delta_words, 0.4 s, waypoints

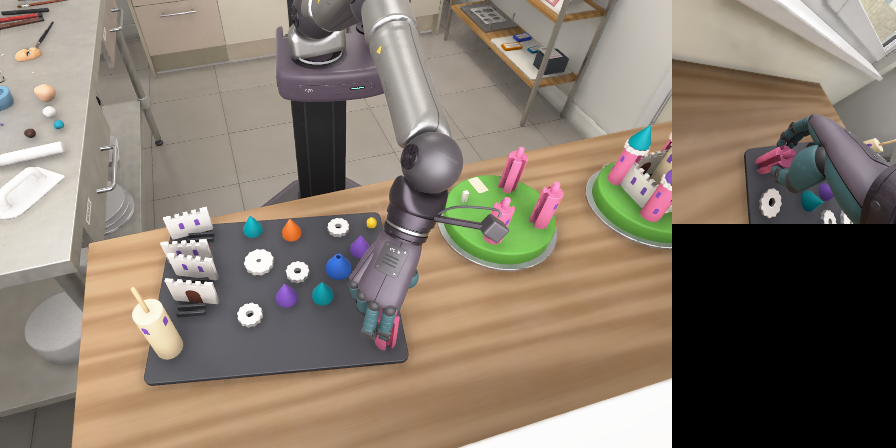R 70 596 332, 0 100 0, -52 0 -85, 28, tips 15 25 124, 23 68 125, 6 68 125, -10 40 64, -21 40 57. Camera 678, -1 76 65, 100 1 0

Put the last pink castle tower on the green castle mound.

R right 19 up 37 away 30 ccw 1 close 15t501511498i500495499m500493498r500500495l500500497
